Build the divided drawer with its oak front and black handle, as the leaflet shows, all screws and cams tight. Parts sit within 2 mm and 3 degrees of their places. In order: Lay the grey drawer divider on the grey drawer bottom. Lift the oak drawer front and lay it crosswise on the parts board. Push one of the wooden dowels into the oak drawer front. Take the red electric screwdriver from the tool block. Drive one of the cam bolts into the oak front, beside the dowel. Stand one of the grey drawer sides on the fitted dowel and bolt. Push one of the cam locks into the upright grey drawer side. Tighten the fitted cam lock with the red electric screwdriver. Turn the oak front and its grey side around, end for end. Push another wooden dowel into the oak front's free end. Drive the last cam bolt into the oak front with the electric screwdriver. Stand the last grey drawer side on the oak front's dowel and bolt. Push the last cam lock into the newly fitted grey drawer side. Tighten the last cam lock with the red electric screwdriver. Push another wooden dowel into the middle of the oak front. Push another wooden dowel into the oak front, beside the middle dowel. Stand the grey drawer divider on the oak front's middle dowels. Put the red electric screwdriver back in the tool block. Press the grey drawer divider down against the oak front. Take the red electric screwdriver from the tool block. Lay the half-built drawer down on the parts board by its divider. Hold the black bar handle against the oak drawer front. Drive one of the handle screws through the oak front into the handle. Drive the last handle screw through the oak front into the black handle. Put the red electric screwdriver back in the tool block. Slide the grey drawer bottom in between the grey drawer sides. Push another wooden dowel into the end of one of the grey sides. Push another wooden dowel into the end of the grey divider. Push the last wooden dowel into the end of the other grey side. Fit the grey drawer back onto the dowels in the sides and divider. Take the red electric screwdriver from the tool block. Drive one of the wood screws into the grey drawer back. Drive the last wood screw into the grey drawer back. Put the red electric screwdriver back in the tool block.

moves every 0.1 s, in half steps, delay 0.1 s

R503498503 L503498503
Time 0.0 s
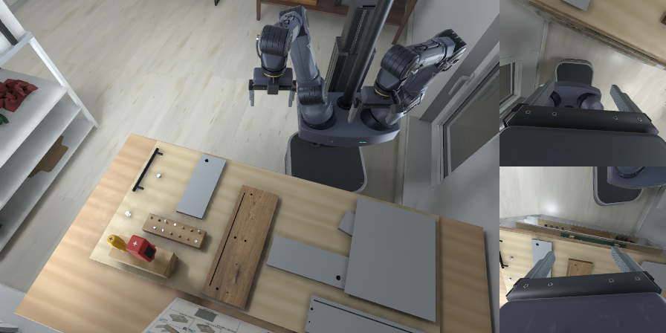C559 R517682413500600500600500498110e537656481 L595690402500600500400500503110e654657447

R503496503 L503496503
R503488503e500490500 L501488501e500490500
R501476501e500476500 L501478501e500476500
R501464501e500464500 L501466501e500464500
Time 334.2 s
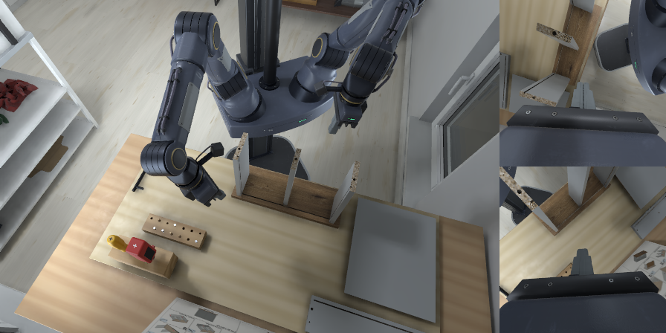C559 R484679332542591508553483417000e470610402 L556670375484599498505502600000e603611446

R594480551516530476500 L429498469502498540500
R591480549514528478500 L430498470501498538500
R589480550516528479500 L432498471501498538500
R591478551517528478500 L440504474502498534500
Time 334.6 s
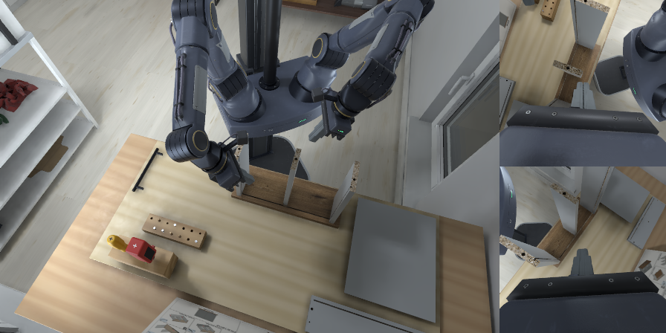C559 R504675341557582507532486406000e468606411 L541670369457590501503501600000e604616438

R589480547516528479500 L456512480500500527500
R591478549516528479500 L472526489501500517500
R588480549516528479500 L489534498
R576488544513526479500 L497526503
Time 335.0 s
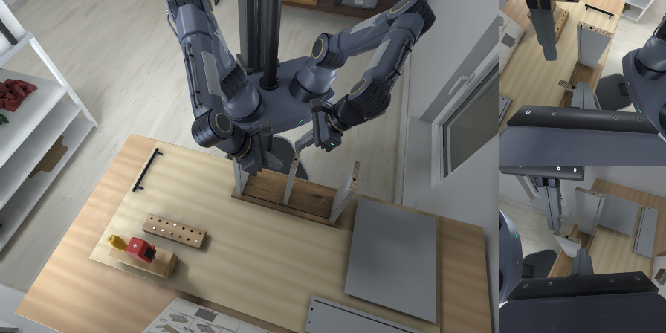C559 R522671350570572503511494401000e465603420 L533674365443582502503499600000e606621432

R561500533510520485500
R537518522505512491500
R513530509501504496500
R503524503
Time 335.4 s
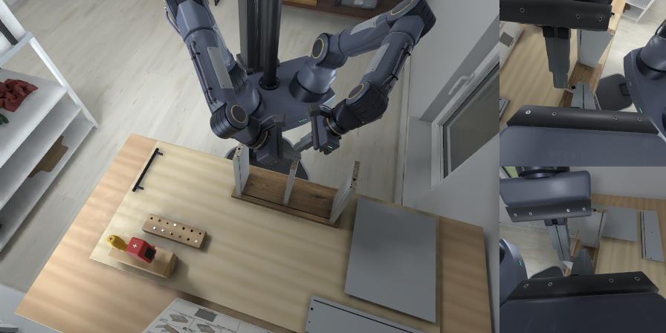C559 R533673356576565498498500400000e462603424 L533676365443582502503500600000e606622431

hold
R500500503500500500500
L500498503499500501500
hold
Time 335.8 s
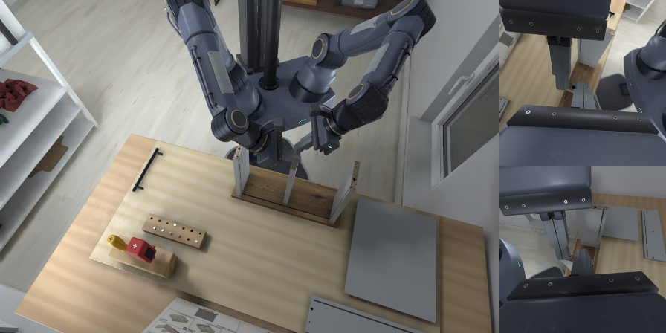C559 R534675356576564498498500400000e463603423 L533676365443582502503500600000e606622431

hold
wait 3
R500506503 L499506501
R500512503 L499514501
R499516501 L499518501
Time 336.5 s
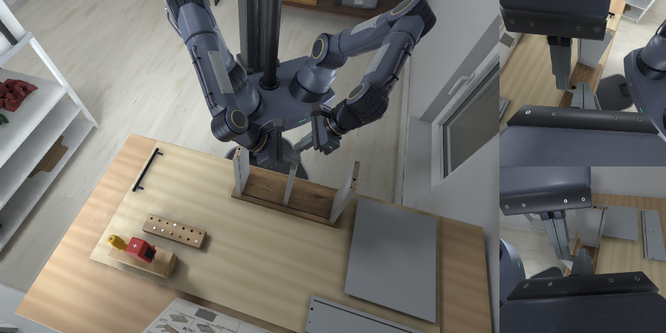C559 R533676356576564498498500400000e463603423 L532676365442582501503500600000e606622431

R499514501 L499514501
R500510503 L497510503
R502508504 L497508503
R503506503500500503500 L499508501500500497500
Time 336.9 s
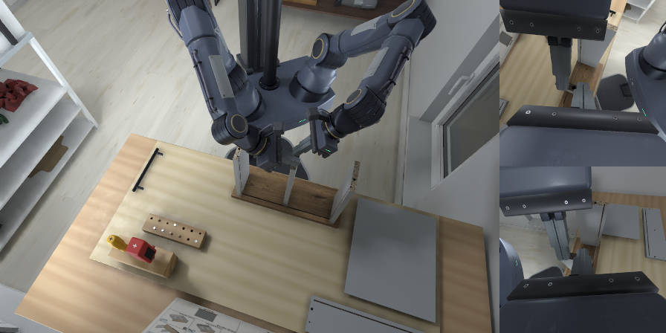C559 R533679356576564498498500400000e464603421 L532680365442582502503500600000e607623430

R501506501 L499512501
hold
hold
R501508501 L499514501
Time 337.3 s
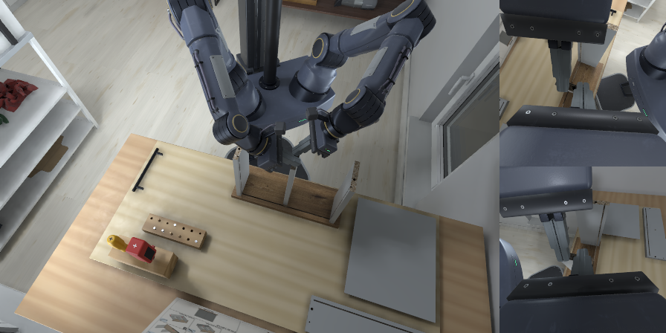C559 R534679356576565498498500400000e465603421 L532680365443582501503500600000e606622430

hold
R500510503500500503500 L497516503
R500512503 L497518503
R501514501 L497520503
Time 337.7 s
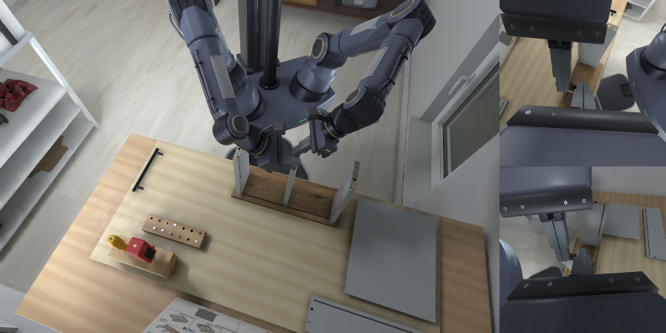C559 R534679356576565498498500400000e465603421 L532680365443582501503501600000e606623430

R501516501502500504500
hold
hold
L497520503
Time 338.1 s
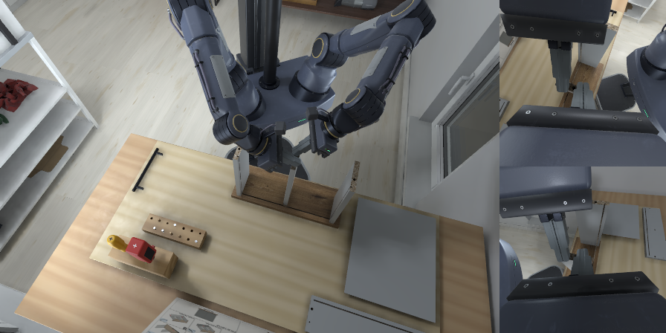C559 R534679356576565498498500400000e465603420 L532680365442582501502501600000e606623430

hold
hold
L497522503
hold
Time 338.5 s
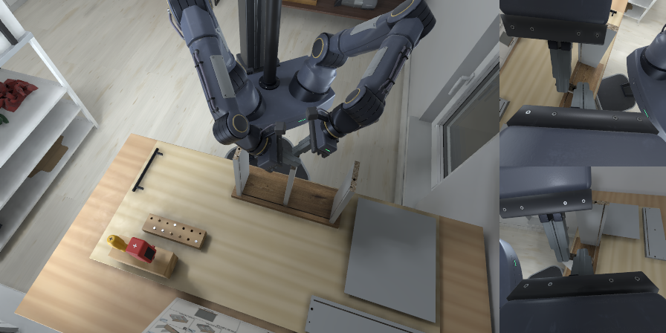C559 R534679356576565498498500400000e465603421 L532680365442582500502501600000e606623430

R501518501
L497524503
hold
R503520503 L497526503
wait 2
L497526503504500496500
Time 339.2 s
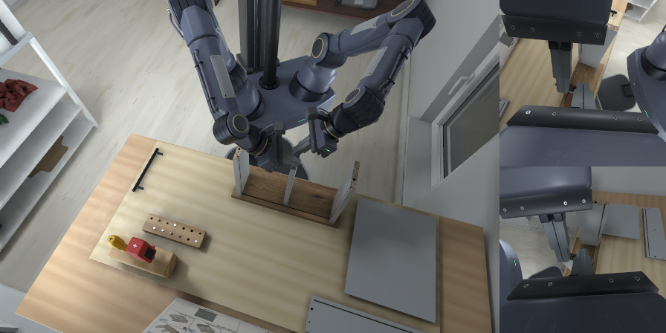C559 R534679356576565498498499400000e465603420 L532680365442582500502501600000e607623430

hold
hold
hold
hold
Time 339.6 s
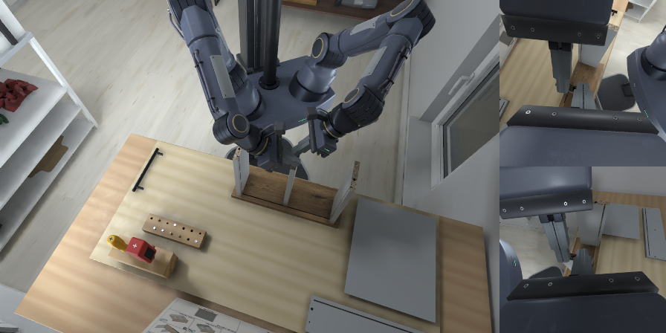C559 R534679356576565498498499400000e465603420 L532680365443582500502501600000e606622430

hold
hold
L497528503
R503520500
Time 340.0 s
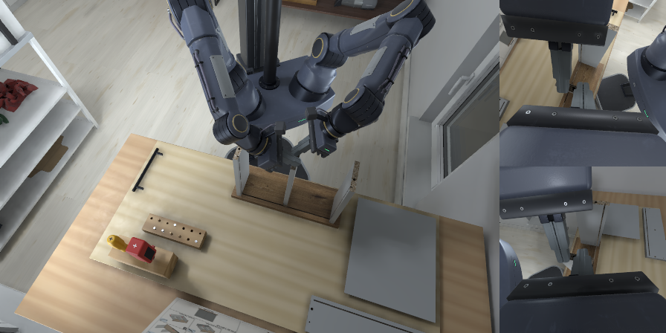C559 R534679356576565498498500400000e465603420 L531680365443582500502501600000e606622430

hold
hold
hold
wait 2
L499528501503502497500
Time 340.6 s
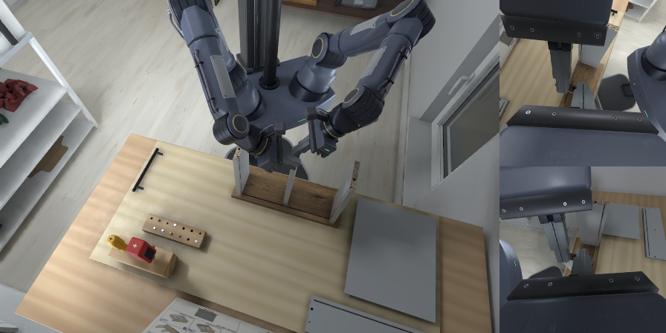C559 R534679356576565498498500400000e465603420 L531680365443582500502501600000e606622430

hold
hold
R501520501
hold
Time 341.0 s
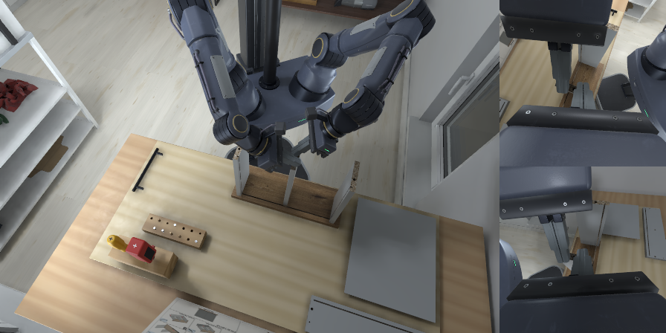C559 R534680356576565498498500400000e465603420 L531680365443582500502501600000e606623430

hold
hold
hold
R501520501500500506500
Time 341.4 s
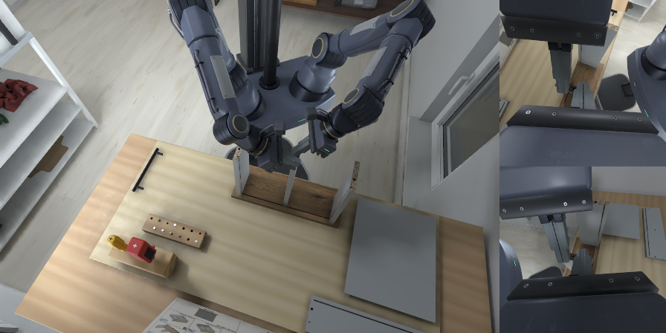C559 R534680356576565498498500400000e465603420 L531680365443582500502501600000e606623430

hold
hold
hold
hold
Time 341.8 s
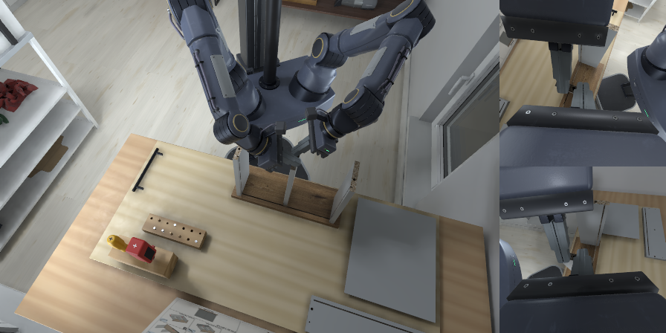C559 R534680356576565497498499400000e465603421 L531680365443582500502501600000e606623430

hold
R503520500
hold
hold
